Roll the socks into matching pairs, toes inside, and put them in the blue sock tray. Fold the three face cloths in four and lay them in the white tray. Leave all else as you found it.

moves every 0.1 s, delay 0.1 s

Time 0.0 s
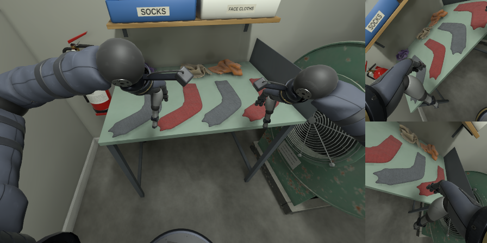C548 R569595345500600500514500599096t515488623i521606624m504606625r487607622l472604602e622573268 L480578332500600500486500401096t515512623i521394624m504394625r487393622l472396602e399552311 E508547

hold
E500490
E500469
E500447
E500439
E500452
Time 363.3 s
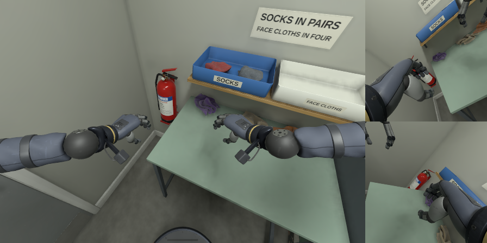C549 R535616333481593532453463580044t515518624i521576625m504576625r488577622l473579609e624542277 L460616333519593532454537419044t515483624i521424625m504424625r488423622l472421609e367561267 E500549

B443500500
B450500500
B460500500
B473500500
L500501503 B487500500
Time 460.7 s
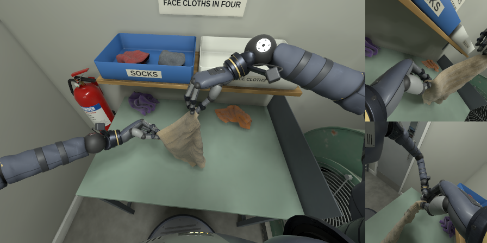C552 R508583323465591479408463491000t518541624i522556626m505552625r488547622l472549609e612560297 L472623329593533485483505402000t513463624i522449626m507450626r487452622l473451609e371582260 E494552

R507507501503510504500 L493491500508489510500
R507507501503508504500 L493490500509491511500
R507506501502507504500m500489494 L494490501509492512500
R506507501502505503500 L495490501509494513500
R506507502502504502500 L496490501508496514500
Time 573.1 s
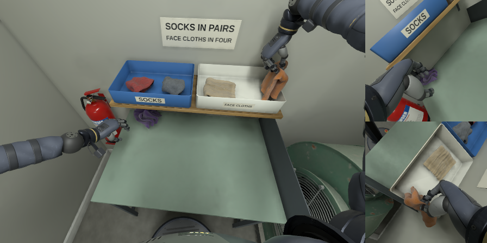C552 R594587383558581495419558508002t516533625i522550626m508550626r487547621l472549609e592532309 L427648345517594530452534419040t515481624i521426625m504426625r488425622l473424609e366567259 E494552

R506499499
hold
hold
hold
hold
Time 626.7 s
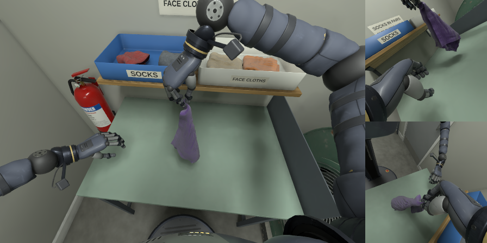C552 R499578326516598507409518462000t516539625i521552626m505549625r487547622l473548609e585545315 L431639319540587530431550448041t515481625i521425625m504425625r488425622l473423609e362574231 E494552

hold
hold
hold
hold
hold
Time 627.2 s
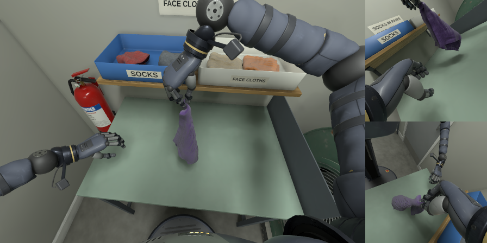C552 R499578326516598507409518462000t516539625i521552626m505549625r487547622l473548609e585545315 L431639319540587530431550448041t515481625i521425625m504425625r488425622l473423609e362574231 E494552

hold
hold
hold
hold
hold
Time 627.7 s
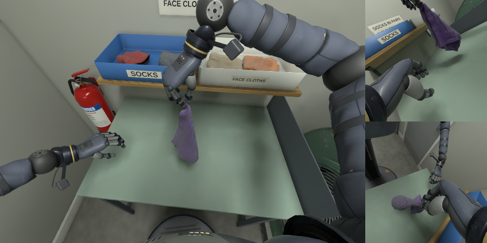C552 R499578326516598507409518462000t516539625i521552626m505549625r487547622l473548609e586545315 L431639319540587530431550448041t515481625i521425625m504425625r488425622l473423609e362574231 E494552

hold
hold
hold
hold
hold
hold
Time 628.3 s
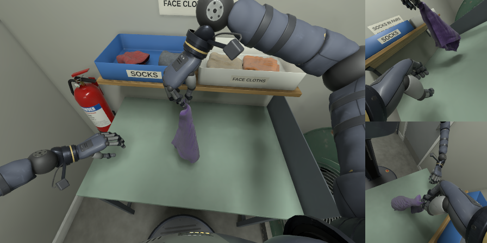C552 R499578326516598507409518462000t516539625i521552626m505549625r487547622l473548609e586545315 L431639319540587530431550448041t515481625i521425625m504425625r488425622l473423609e362574231 E494552

hold
hold
hold
hold
hold
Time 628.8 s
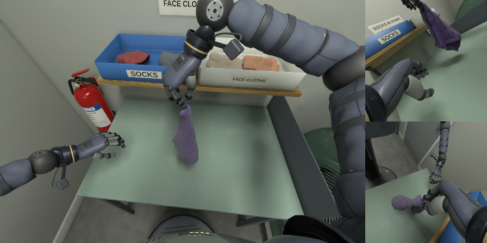C552 R499578326516598507409518462000t516539625i521552626m505549625r487547622l473548609e586545315 L431639319540587530431550448041t515481625i521425625m504425625r488425622l473423609e362574231 E494552

hold
hold
hold
hold
hold
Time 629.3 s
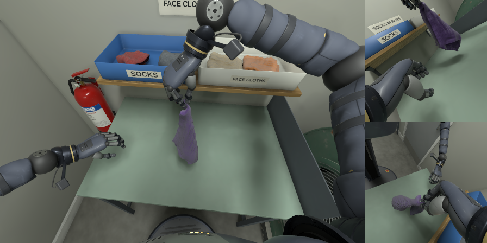C552 R499578326516598507409518462000t516539625i521552626m505549625r487547622l473548609e586545315 L431639319540587530431550448041t515481625i521425625m504425625r488425622l473423609e362574231 E494552

hold
hold
hold
hold
hold
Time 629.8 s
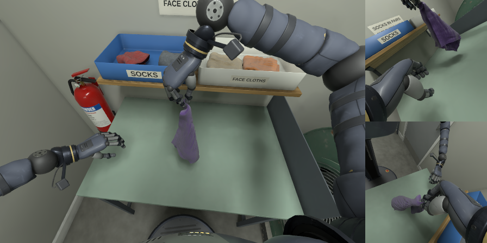C552 R499578326516598507409518462000t516539625i521552626m505549625r487547622l473548609e586545315 L431639319540587530431550448041t515481625i521425625m504425625r488425622l473423609e362574231 E494552

hold
hold
hold
hold
hold
hold
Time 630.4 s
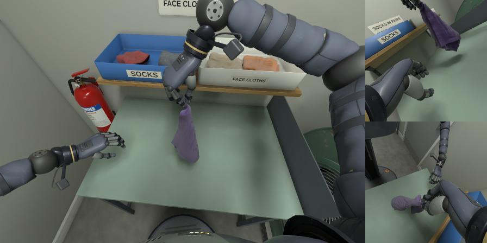C552 R499578326516598507409518462000t516539625i521552626m505549625r487547622l473548609e586545315 L431639319540587530431550448041t515481625i521425625m504425625r488425622l473423609e362574231 E494552

hold
hold
hold
hold
hold
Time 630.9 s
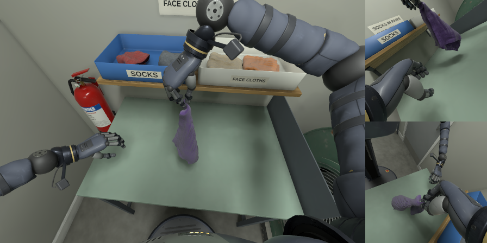C552 R499578326516598507409518462000t516539625i521552626m505549625r487547622l473548609e586545315 L431639319540587530431550448041t515481625i521425625m504425625r488425622l473423609e362574231 E494552

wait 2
R500500500500496500500
R500500499501491499500
R500500499502487498500
R500500498502484498500
R501500498502483498500
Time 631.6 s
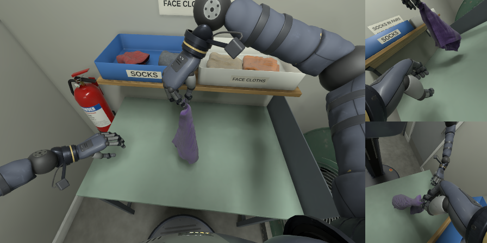C552 R499578326516598512417520447000t516539625i521552626m505549625r487547622l473548609e583546316 L431639319540587530431550448041t515481625i521425625m504425625r488425622l473423609e362574231 E494552

R501500498502483498500
R501500498502482498500e490496503
R501500498502482498500
R501499499502483498500
R501500499502483497500
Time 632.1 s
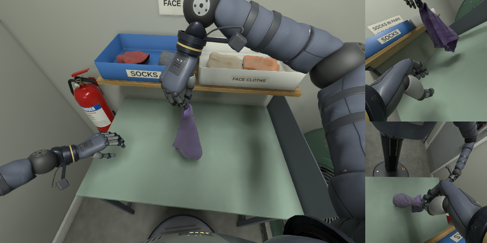C552 R499577326515597520437525427000t516539625i521552626m505549625r487547622l473548609e578545318 L431638319540587530431550448041t515481625i521425625m504425625r488425622l473423609e362573231 E494552

R501500498502483497500
R501500498502483498500
R501500498502482498500
R502500499502482498500
R502500499502483499500
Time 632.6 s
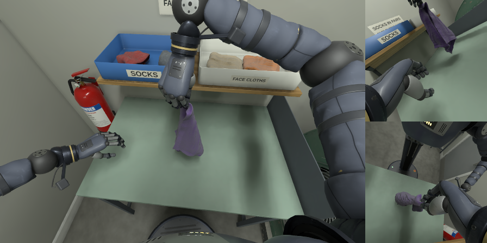C552 R500578325511595528464530411000t516539624i521552626m505548625r487547622l473548609e573545319 L431638319540587530431550448041t515481625i521425625m504425625r488425622l473423609e362573231 E494552

R502500499502483499500e495497501
R502500498502482499500e499489499
R502500498502482500500e500485498
R502500498501483500500e500486498
R502500499501483500500e500487498
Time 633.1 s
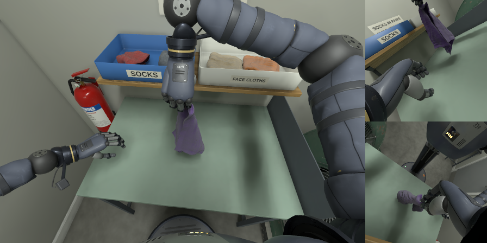C552 R500578325501594533495533406000t516540624i521552626m505548625r487547622l473548609e572540319 L431638319540587530431550448041t515481625i521425625m504425625r488425622l473423609e362573231 E494552

R502501499501483500500
R502501499501482500500e500491498
R502501499502482500500e500487497
R502500499502483500500
R502500498501483500500e501491498
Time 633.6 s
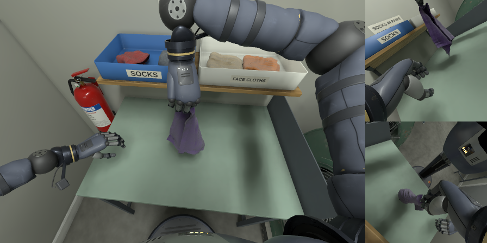C552 R501578324489593534527536411000t516540624i521552626m505548625r487547622l473548609e572535318 L431638319540587530431550448041t515481625i521425625m504425625r488425622l473423609e362573231 E494552

R502501499501483500500e501487497
R502501500501486500500
R501501499501491500500
R501500499501495500500
hold
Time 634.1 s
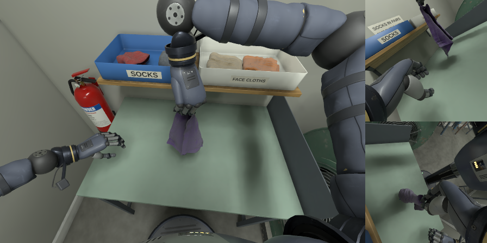C552 R501579324482593533546537419000t516540624i521552626m505548625r487547622l473548609e572532317 L431639319540587530431550448041t515481625i521425625m504425625r488425622l473423609e362574231 E494552

R500500500500500500500
hold
hold
hold
hold
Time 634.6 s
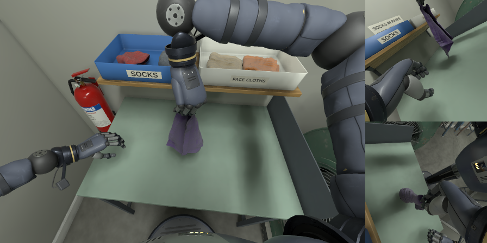C552 R501579324482593533546538420000t516540624i521552626m505548625r487547622l473548609e572532317 L431639319540587530431550448041t515481625i521425625m504425625r488425622l473423609e362574231 E494552

hold
hold
hold
hold
hold
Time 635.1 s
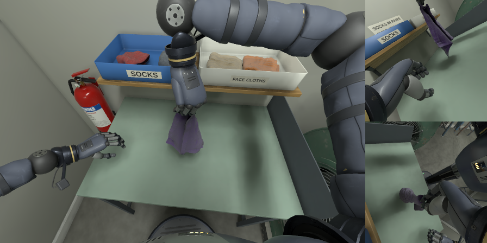C552 R501579324482593533546538420000t516540624i521552626m505548625r487547622l473548609e572532317 L431639319540587530431550448041t515481625i521425625m504425625r488425622l473423609e362574231 E494552

hold
hold
hold
hold
hold
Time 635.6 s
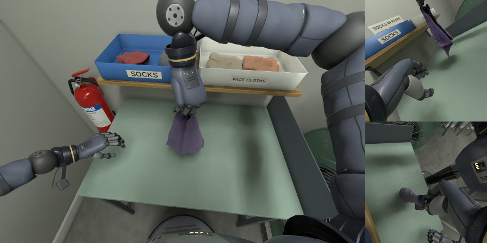C552 R501579324482593533546538420000t516540624i521552626m505548625r487547622l473548609e572532317 L431639319540587530431550448041t515481625i521425625m504425625r488425622l473423609e362574231 E494552

hold
hold
hold
hold
hold
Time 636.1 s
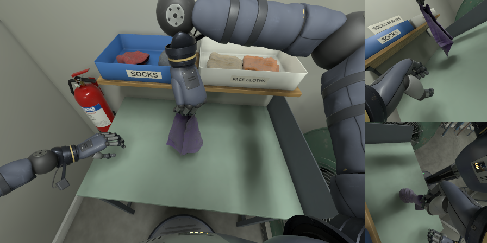C552 R501579324482593533546538420000t516540624i521552626m505548625r487547622l473548609e572532317 L431639319540587530431550448041t515481625i521425625m504425625r488425622l473423609e362574231 E494552

hold
L503499501497500497500t500502500i500499500m500498500r500498500l500498500
R500501500 L506498503493499495500t500505500i500495500m500495500r500495500l500495500
R500502500 L509498505490498492500
R501503500 L511498506488498490500
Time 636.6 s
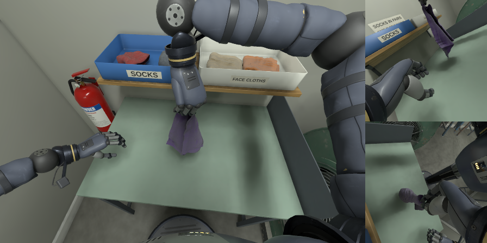C552 R501579324482593533546538420000t516540624i521552626m505548625r487547622l473548609e572533318 L433638319544586525434550444047t515484625i521423625m504422625r488422622l472420609e362575234 E494552

R501503500 L512498506486498489500
R500502500 L513497506486497489500
R500502500 L514497505487497490500
R500502500 L514498505487498490500
R500503500 L514499505486498489500
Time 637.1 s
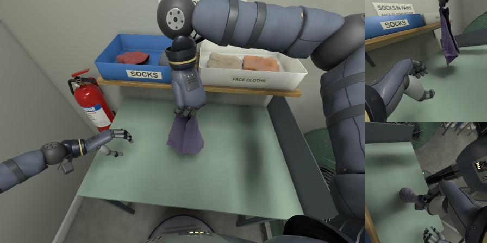C552 R501581324482593533546538420000t516540624i521552626m505548625r487547622l473548609e572533318 L441637322562579504447545428050t515486625i521420625m504420625r488420622l473418609e364579241 E494552

R500503500 L514499506486497489500
R500502500 L515498505487497489500
R500502499 L515499505487497489500
R501502499 L516499505486498489500
R501503500 L516499505486498490500
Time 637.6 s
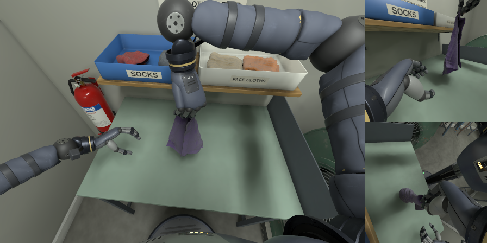C552 R501582324482593533546538420000t516540624i521552626m505548625r487547622l473548609e572534318 L450636324577563489459535416050t515486625i521420625m504420625r488420622l473418609e367584247 E494552

L516500504487497490500
R500503500 L517500505487497489500
L517500504486497489500
R500503499 L518500504486497489500
R500503500e501498499 L519501504487498490500
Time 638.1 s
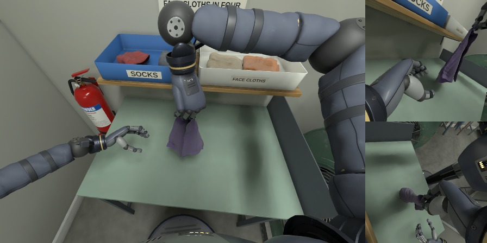C552 R501583324482593533546538420000t516540624i521552626m505548625r487547622l473548609e572535318 L458635326587545480468521407051t515486625i521420625m504420625r488420622l473418609e371589252 E494552

R500503500 L519501504487498490500
R500502500 L519500504487497489500
R500502500 L519501503487497489500
R500502500 L516501502489498492500
L511501501493499495500
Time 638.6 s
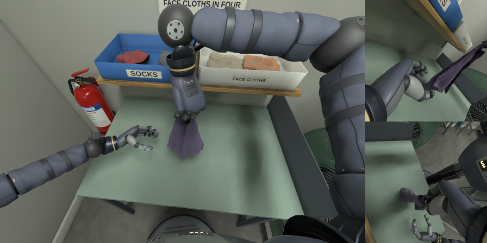C552 R501585324482593533546538420000t516540624i521552626m505548625r487547622l473548609e572535318 L469634328595522476475504403051t515486625i521420625m504420625r488420622l473418609e376595257 E494552

L506500501497499497500
R500500499
hold
hold
hold
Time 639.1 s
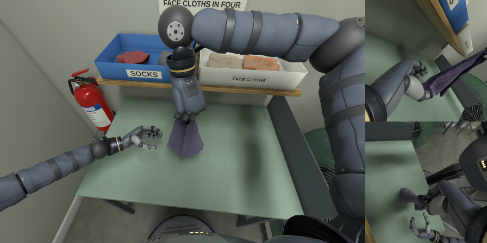C552 R501585324482593533546538420000t516540624i521552626m505548625r487547622l473548609e572535318 L471634328596517476476500403051t515486625i521420625m504420625r488420622l473418609e377596257 E494552

hold
hold
hold
hold
hold
L504500499
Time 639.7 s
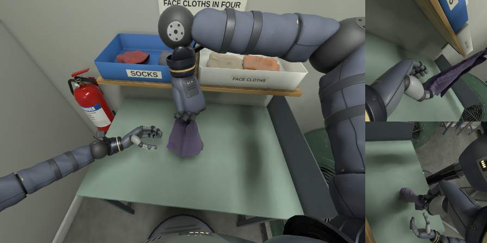C552 R501585324482593533546538420000t516540624i521552626m505548625r487547622l473548609e572535318 L471634328596517476476500403051t515486625i521420625m504420625r488420622l473418609e377596257 E494552

L509501498
L514502496
L517502496
L518502496
L518502496
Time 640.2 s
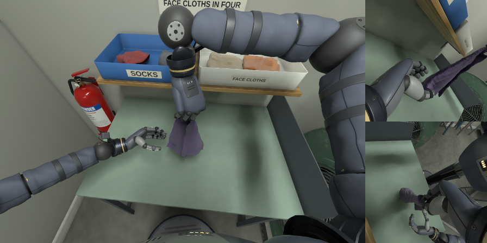C552 R501585324482593533546538420000t516540624i521552626m505548625r487547622l473548609e572535318 L477635327596517476476500403051t515486625i521420625m504420625r488420622l473418609e379598258 E494552

L518502495
L517501495
L513501496
L509500497
L505500498
